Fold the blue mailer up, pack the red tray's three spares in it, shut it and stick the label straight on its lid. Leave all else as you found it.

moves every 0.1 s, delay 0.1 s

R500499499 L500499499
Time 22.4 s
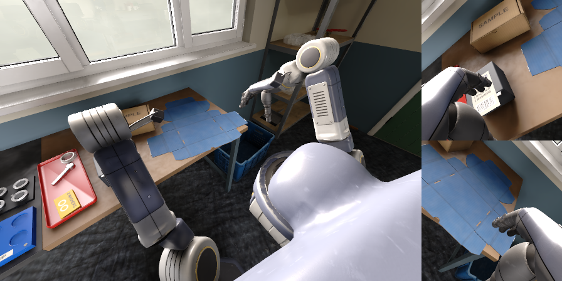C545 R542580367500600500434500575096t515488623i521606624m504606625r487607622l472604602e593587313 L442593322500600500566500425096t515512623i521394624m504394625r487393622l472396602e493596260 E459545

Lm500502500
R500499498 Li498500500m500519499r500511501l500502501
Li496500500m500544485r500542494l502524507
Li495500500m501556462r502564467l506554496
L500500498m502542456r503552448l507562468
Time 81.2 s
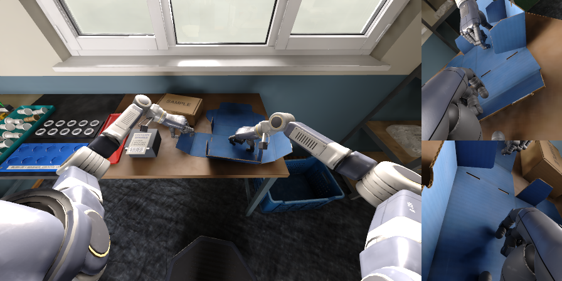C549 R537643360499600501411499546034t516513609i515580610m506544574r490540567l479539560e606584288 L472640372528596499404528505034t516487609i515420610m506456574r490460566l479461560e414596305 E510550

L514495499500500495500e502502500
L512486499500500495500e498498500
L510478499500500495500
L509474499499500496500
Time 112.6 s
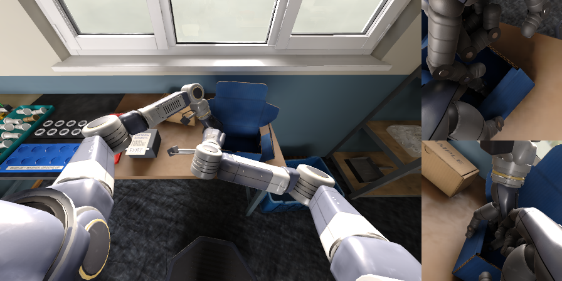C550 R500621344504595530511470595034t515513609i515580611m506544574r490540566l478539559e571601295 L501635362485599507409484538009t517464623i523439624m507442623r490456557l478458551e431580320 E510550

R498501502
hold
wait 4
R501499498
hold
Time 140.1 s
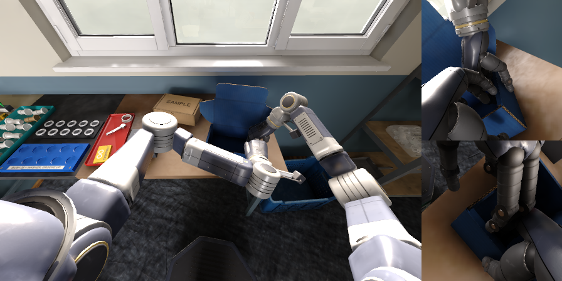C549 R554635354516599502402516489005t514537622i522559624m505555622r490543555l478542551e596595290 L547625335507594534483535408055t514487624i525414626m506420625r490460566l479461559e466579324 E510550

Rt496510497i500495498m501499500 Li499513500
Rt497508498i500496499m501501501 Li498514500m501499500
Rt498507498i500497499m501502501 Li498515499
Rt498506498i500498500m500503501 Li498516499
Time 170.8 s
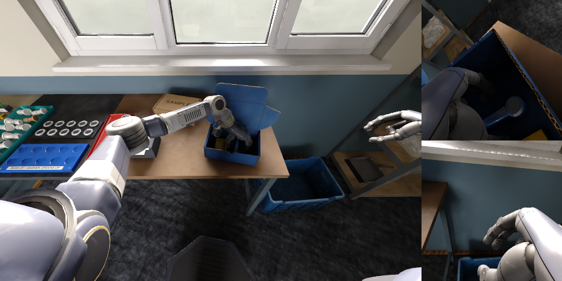C550 R631590334455586524533491594029t514525624i524569626m506569625r490540566l478539559e622596240 L532638357500600500402500518057t514489625i523418626m506417626r490459565l479461559e443582322 E510550

L499484499r500501501
L499474499
L498465500e497481504
L496458500500499500500e496477505
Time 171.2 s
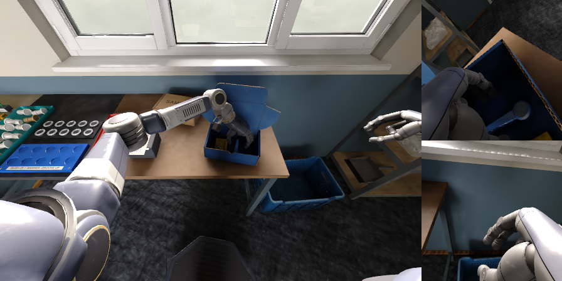C550 R631590334455586524533491594029t514525624i524569626m506569625r490540566l478539559e622596240 L532626357500600500402500518057t514489625i523418626m506417626r490460566l479461559e442577323 E510550

L488460501500494500500e487481502
L475468503500487500500e472484497
L458480506500480500500e456489490
L445490508500473499500e445493482
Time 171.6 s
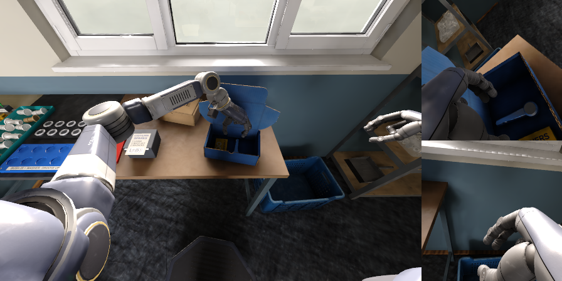C550 R631590334455586524533491594029t514525624i524569626m506569625r490540566l478539559e622596240 L521615359500600500400500500057t514489625i523418626m506417626r490460566l479461559e429570322 E510550

R498499499 L439496509500469499500e443492476
L437498509499467500500
L437497510499467500500
L438497512500467499500e459491468
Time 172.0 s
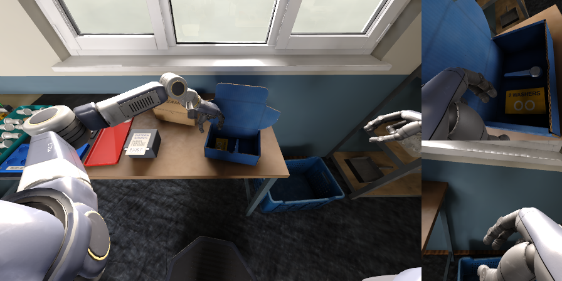C550 R632590334455586524533491594029t514525624i524569626m506569625r490540566l478539559e623596240 L495613363500600500412500453057t514489625i523418626m506417626r490460566l479461559e406566309 E510550

L438498514500467499500e466491469
L437498516499467498500e471490470
L437498518500466498500
L437499519500466497500
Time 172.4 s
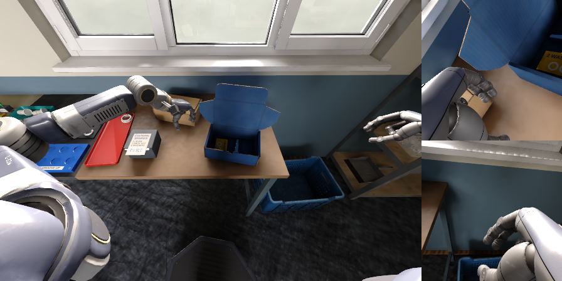C550 R632590334455586524533491594029t514525624i524569626m506569625r490540566l478539559e623596241 L468612370503600501446502416057t514489625i523418626m506417626r490460566l479461559e393562295 E510550

L437498522500466496500e485497478
L437499524500465496500e491495486
L438499525501465496500e494497490
L438499525501465496500e498500496
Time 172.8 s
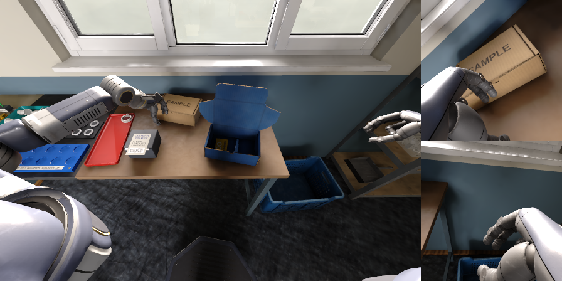C550 R632589334455586524533491594029t514525624i524569626m506569625r490540566l478539559e623596241 L441612380509600504495505400057t514489625i523418626m506417626r490460566l479461559e388561287 E510550

L438498525501466496500e500499500
L439500525500466496500e503499505
L442503524500467496500e506501510
L447505522501469496500e508501513
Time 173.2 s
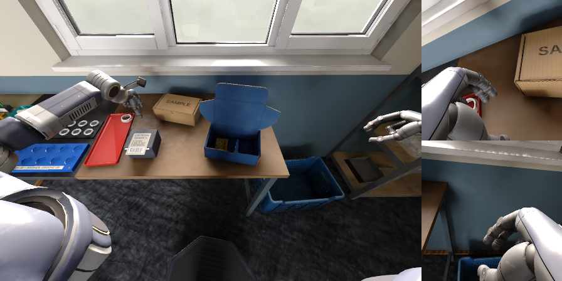C550 R632590334455586524533491594029t514525624i524569626m506569625r490540566l478539559e623596241 L414612391512599510545504411057t514489625i523418626m506417626r490460566l479461559e388562289 E510550

L451512519501472497500
L457516518501475497500
L462520516501478498500
L465523515500480498500e517510521
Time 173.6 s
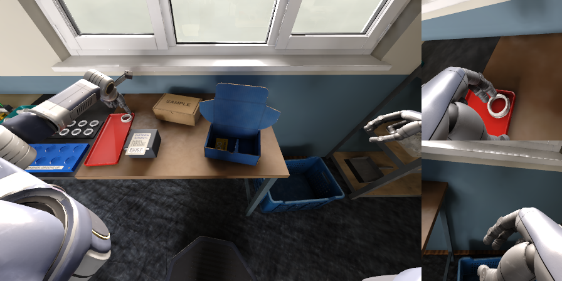C550 R632590334455586524533491594029t514525624i524569626m506569625r490540566l478539559e623596240 L392620400511598516578501437057t514489625i523418626m506417626r490460566l479461559e393565295 E510550

L472521512500484498500e516507518
L481515508501488499500
L489509504501493500500
hold
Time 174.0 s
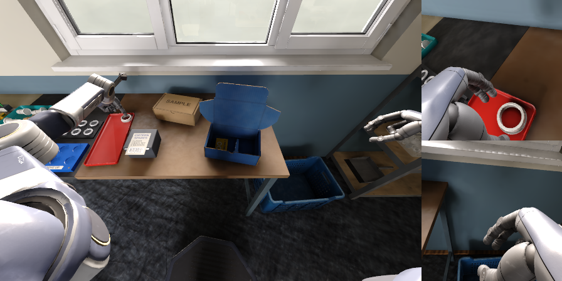C550 R632590334455586524533491594029t514525624i524569626m506569625r490540566l478539559e623596240 L384626403511598518586500450057t514489625i523418626m506417626r490460566l479461559e398568301 E510550

hold
L500500499500500500500
L500500499
hold
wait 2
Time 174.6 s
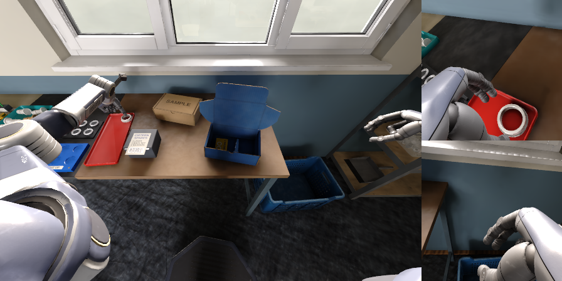C550 R632590334455586524533491594029t514525624i524569626m506569625r490540566l478539559e623596240 L384626403510598518587500450057t514489625i523418626m506417626r490460566l479461559e398568301 E510550

R501500499 L501499499
hold
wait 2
L500503500
L499508501499500501500
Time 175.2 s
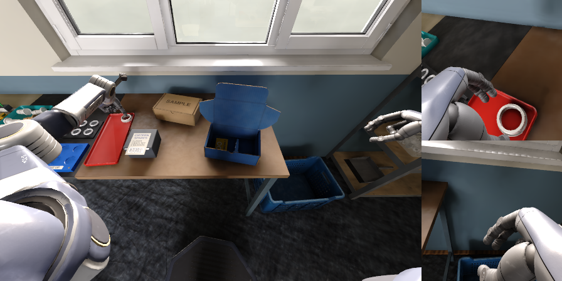C550 R632590334455586524533491594029t514525624i524569626m506569625r490540566l478539559e623596240 L384626403510598518587500450057t514489625i523418626m506417626r490460566l479461559e398568301 E510550

L499514501497501502500
L500518502497501502500
L500518502498501501500
L500515501
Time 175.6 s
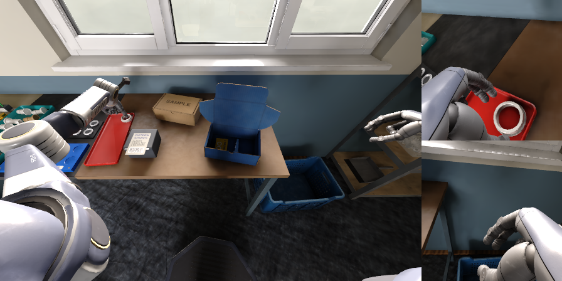C550 R632590334455586524533491594029t514525624i524569626m506569625r490540566l478539559e623596240 L384633404508599514586500449057t514489625i523418626m506417626r490460566l479461559e402571304 E510550

L499511499
L500509499
L500507499
L500504499
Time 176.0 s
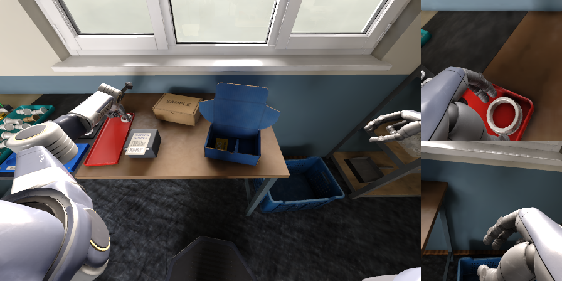C550 R632590334455586524533491594029t514525624i524569626m506569625r490540566l478539559e623596240 L384638405509599514586500449057t514489625i523418626m506417626r490460566l479461559e403574305 E510550

hold
hold
L500500499499500500500t501495500i500504500m500505500
hold
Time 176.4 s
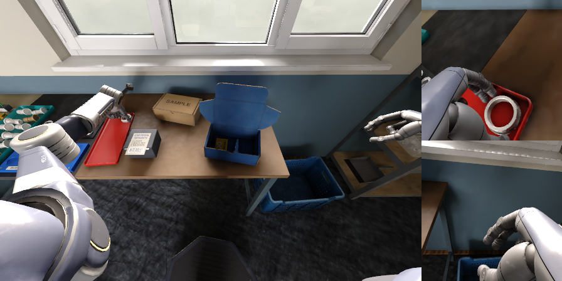C550 R632590334455586524533491594029t514525624i524569626m506569625r490540566l478539559e623596241 L384639405508599514586500449056t515489625i523418626m506418625r490460566l479461559e404574305 E510550

L500500499500500500500i500504500m500505500
Lt500496500i500505500m500505500
Lt500501500i500505500m500505500
Li501500500m500505500
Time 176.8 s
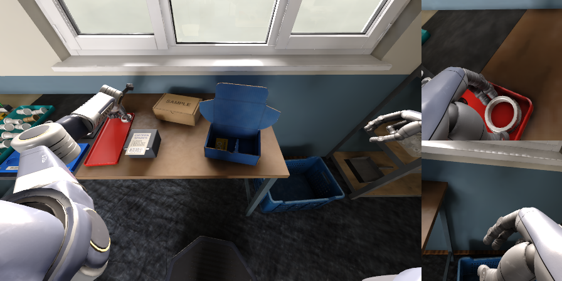C550 R632590334455586524533491594029t514525624i524569626m506569625r490540566l478539559e623596241 L384639405508599513586500449047t515486625i523422626m506425625r490460566l479461559e404574305 E510550

Lm500505500
Lm500505500
Lt500498500i500502500m500501500
Lt500492499i499505499m500502499r500500499
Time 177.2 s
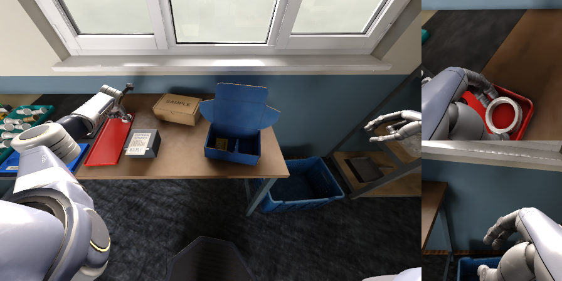C550 R632590334455586524533491594029t514525624i524569626m506569625r490540566l478539559e623596241 L384639405508599513586500449048t515488625i524422626m506428626r490460566l479461559e404574305 E510550

Lt501487498i499507499m500504498r500500497l500500498
Lt501484498i499507499m500507498l501500497
Lr500500497
Lt501485498i499508499m500509498r500500497l501499497
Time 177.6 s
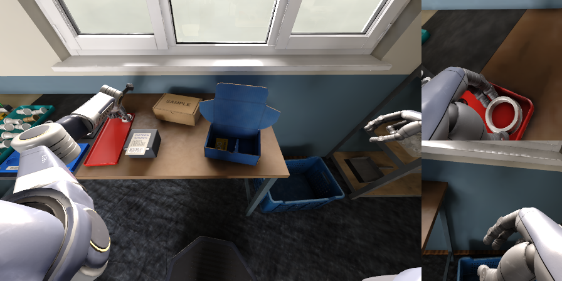C550 R632590334455586524533491594029t514525624i524569626m506569625r490540566l478539559e623596241 L384639405508599513586500449044t515485624i524424625m506427625r490460563l479461557e404574305 E510550

hold
Lr500500497l500500498
Lr500500497l500500498
hold
Lr500499497l500499498
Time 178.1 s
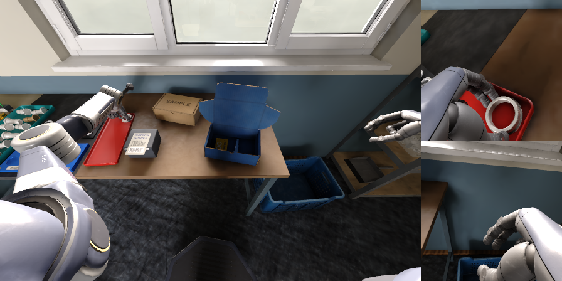C550 R632590334455586524533491594029t514525624i524569626m506569625r490540566l478539559e623596241 L384639405508599513586500449044t515485624i524424625m506428625r490460559l479461554e404574305 E510550

hold
hold
L500496499r499499499l500499499
L500491499
L500481499
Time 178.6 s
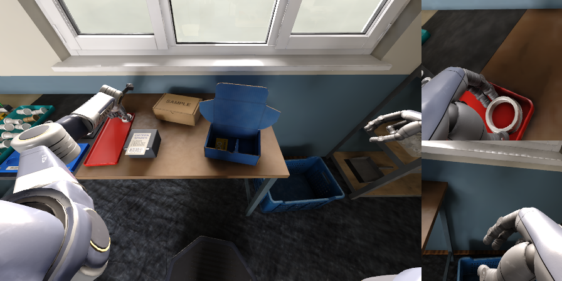C550 R632590334455586524533491594029t514525624i524569626m506569625r490540566l478539559e623596240 L384637405508599513586500449044t515485624i524424625m506428626r490458557l478459552e403573305 E510550

L500472498t500485498r500499499l500499499e495483498
L503465497500501500500
L507462496500502500500
L519466492500505500500
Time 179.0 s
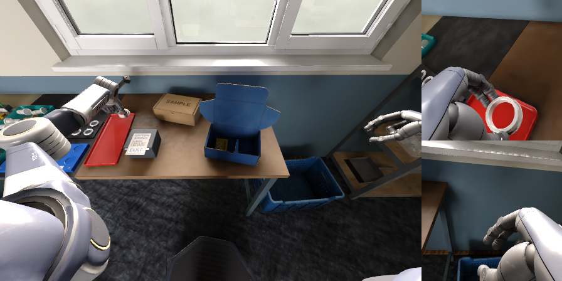C550 R632590334455586524533491594029t514525624i524569626m506569625r490540566l478539559e623596240 L385626404508599513585500448044t514485624i524424625m506428626r490458556l478458551e400566303 E510550

L532473487500509500500
L541479483500511500500e488488488
L546483480500512499500e489488488
Re501498499 L550488479500513499500
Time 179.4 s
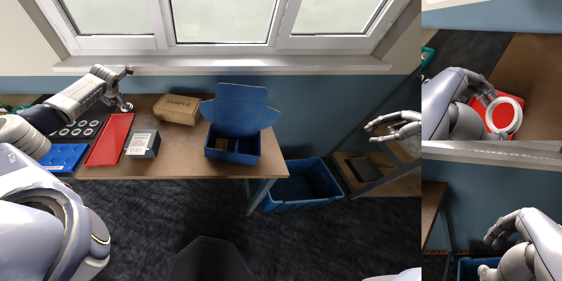C550 R632590334455586524533491594029t514525624i524569626m506569625r490540566l478539559e623596240 L400615399509599513578501437044t514485624i524424625m506428626r490457556l478458551e394561297 E510550

L553492478499514500500
L555496478499514500500
L556499477500514499500e500501500
L557500477500514499500e502500503
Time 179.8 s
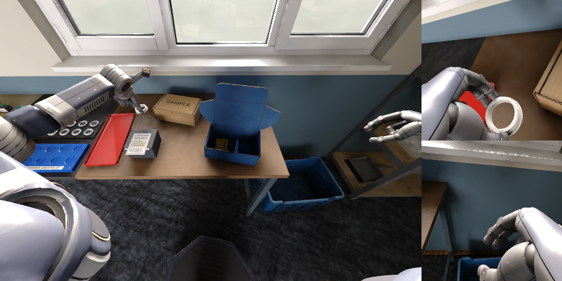C550 R632590334455586524533491594029t514525624i524569626m506569625r490540566l478539559e623596240 L426612388512599510561500421044t514485624i524424625m506428626r490457556l478458551e393560295 E510550

L557500477500515499500e505499507
L558501477499515500500e507500510
L557500477500514500500e510500513
L557501477500514499500t502485498i500507499r500499500e513501515
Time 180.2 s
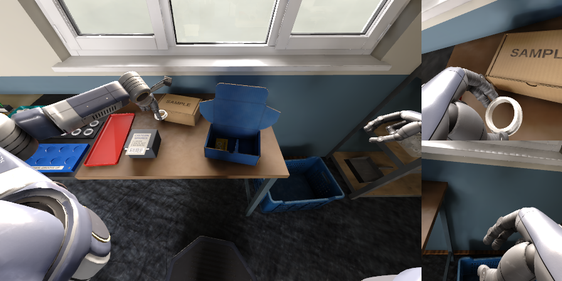C550 R632590334455586524533491594029t514525624i524569626m506569625r490540566l478539559e623596240 L451612379514599507543501410044t514485624i524424625m506428626r490457556l478458551e395559299 E510550

L557501478500514499500e516501518
L556501479499514500500e519501520
L555500480499514500500e522501521
L555500481500514500500e525501522
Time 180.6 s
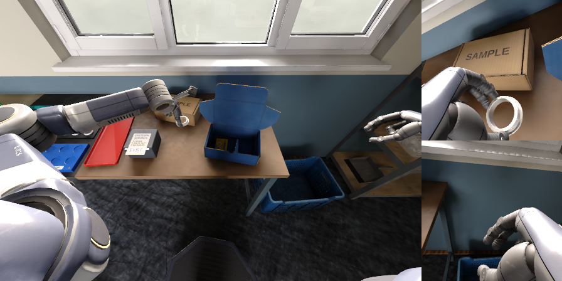C550 R632590334455586524533491594029t514525624i524569626m506569625r490540566l478539559e623596240 L473613371515599504525500403043t515485624i524424625m506430625r490457556l478458551e403559307 E510550

L554501483500514499500e527501521
L554501484500514499500
L553501485500513500500
L552501487500513500500e535502519
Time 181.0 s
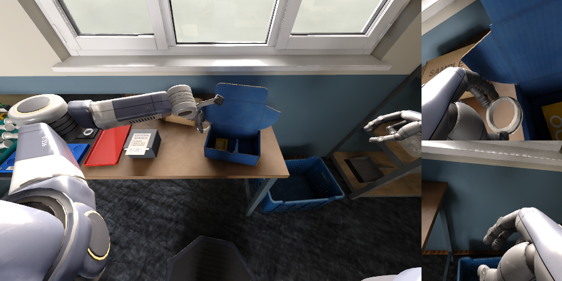C550 R632590334455586524533491594029t514525624i524569626m506569625r490540566l478539559e623595240 L498613364516599501505500400043t515485624i524424625m506430625r490457556l478458551e416560317 E510550

L552502488500513499500e537500517
L551502488500512499500e538501515
L550501489501512500500e539503513
L549502490501512500500e538505510
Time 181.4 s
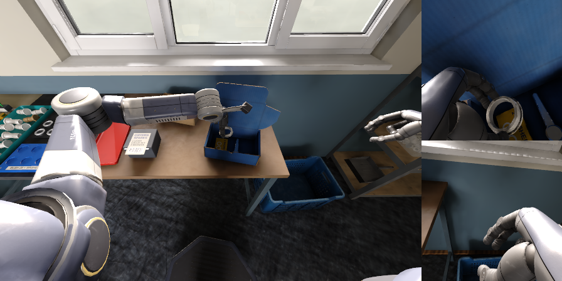C550 R632589334455586524533491594029t514525624i524569626m506569625r490540566l478539559e623595240 L523613359515599497483500401043t515485624i524424625m506430625r490457556l478458551e432559323 E510550

L546505490500511499500e534507507
L536511492500509499500e527509504
L525518494500507500500e520512502
L514525496e514512501
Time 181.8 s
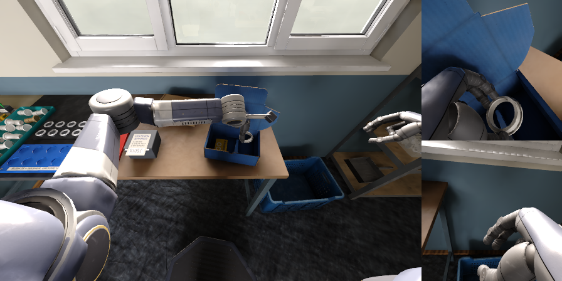C550 R632591334455586524533491594029t514525624i524569626m506569625r490540566l478539559e622596240 L540620356514599495469499405043t515485624i524424625m506430625r490457556l478458551e445565326 E510550

L505530498500501499500
L500531499
L498530500
L499524499
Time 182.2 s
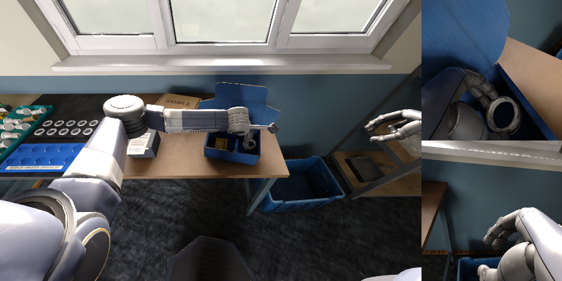C550 R632589334455586524533491594029t514525624i524569626m506569625r490540566l478539559e623595240 L542630356515599494468499405043t515485624i524424625m506430625r490457556l478458551e447571325 E510550

L499517499e501508498
L499511499e502503499
L499506499
L499503499
